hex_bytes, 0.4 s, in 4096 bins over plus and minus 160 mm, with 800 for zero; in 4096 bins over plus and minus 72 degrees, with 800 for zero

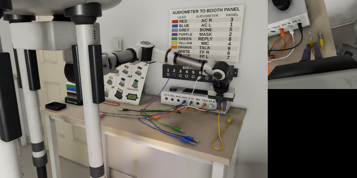R 427 371 1014, 25 90 36, 84 -1 -55, 13. Base. Camera 438, 0 26 97, 100 1 0

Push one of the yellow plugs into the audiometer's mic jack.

86A2FE7BB8148127E2FF3800800800
